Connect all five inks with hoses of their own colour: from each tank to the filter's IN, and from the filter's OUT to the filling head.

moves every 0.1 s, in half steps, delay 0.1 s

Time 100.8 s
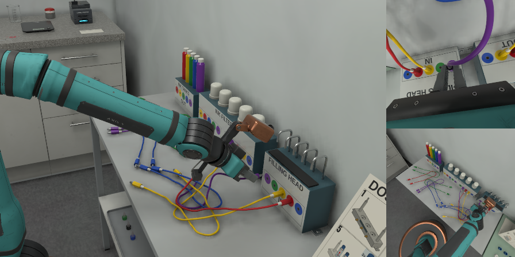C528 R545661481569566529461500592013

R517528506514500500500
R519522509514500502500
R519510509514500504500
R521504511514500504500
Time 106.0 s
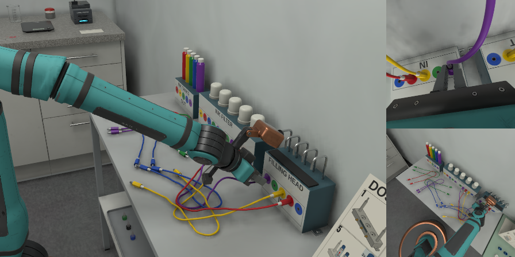C528 R552665484568566533460496592013

R519500510516500500500
R519500509508502497500
R521500509501502494500
R521500509493502491500
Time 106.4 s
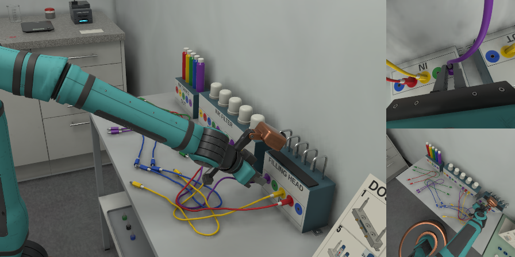C528 R552665484566565537460490591013

R521500511489500491500
R521500511487500488500
R521500511487500488500
hold
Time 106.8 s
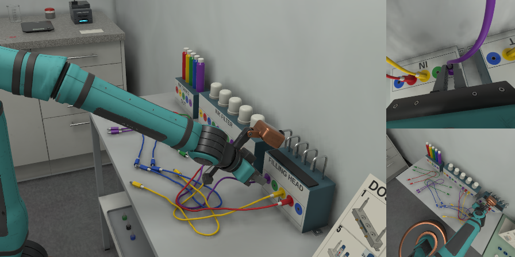C528 R552665484568565533460496592013

hold
hold
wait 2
R521502511506500497500
R521502511514502498500
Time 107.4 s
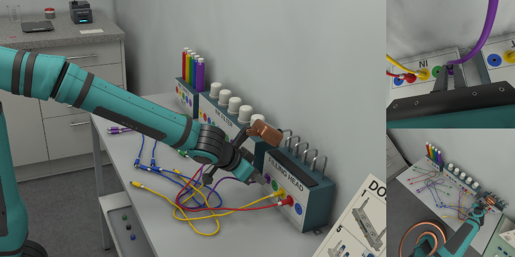C528 R552665484569565531460499592013

R521504511520502499500
R521504511522502499500
R521504511513502496500
R521504511501502492500
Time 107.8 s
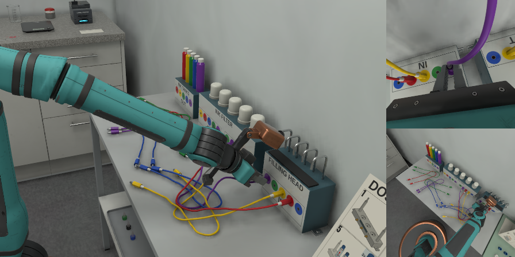C528 R552665484569563535460492591013

R521504509489502491500
R521504511483500488500
hold
hold
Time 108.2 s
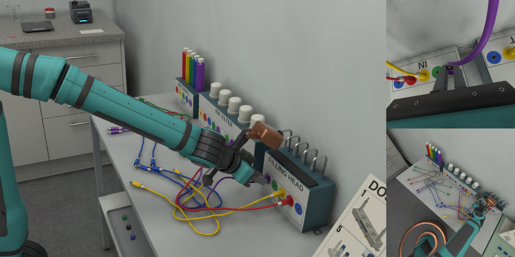C528 R552665484570563533460495592013

hold
hold
hold
R509500505498500502500
R500498500495500507500
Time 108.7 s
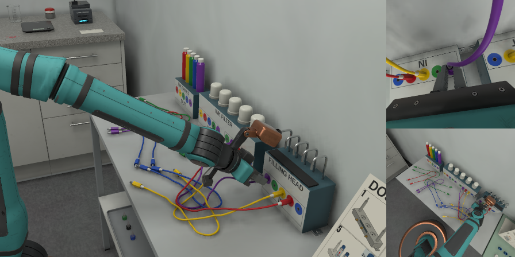C528 R552665484572562532460499592013

R498498500
hold
R498498500498500502500
hold
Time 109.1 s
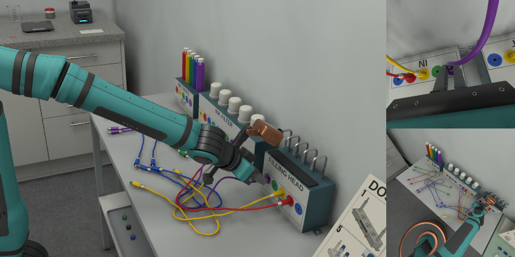C528 R552665484570565531460500592013

hold
hold
hold
R498498500500500502513
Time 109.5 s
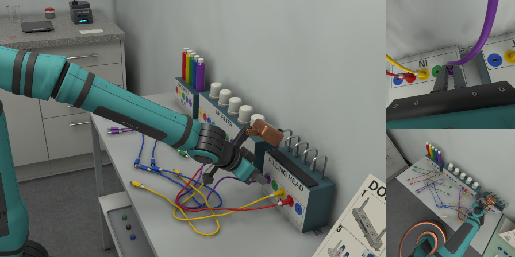C528 R552665484570565530460500592013

hold
hold
hold
R496494499
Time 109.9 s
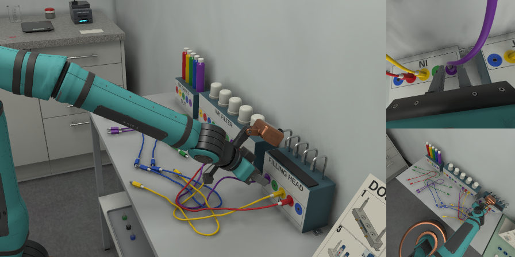C528 R552665484569566530460500592026

R486474500500502500500
R475450505500504500500
R463440519500512500500
R455442537498518502500
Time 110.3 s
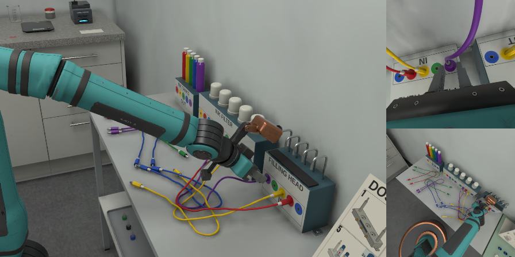C528 R550661484569566529461500592026

R451448548498522502500
R452460558498524502500
R456472561500526500500
R457484565500528502500
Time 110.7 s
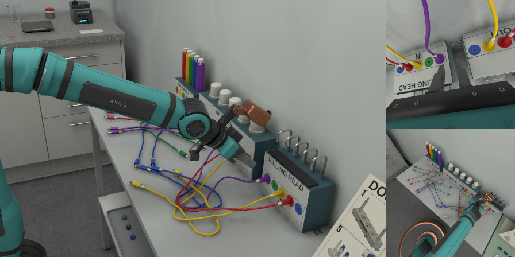C528 R543654492571567521472500596026

R457488567500528502500
R452490576500532502500
R447492586500536502500
R441494599500542502500
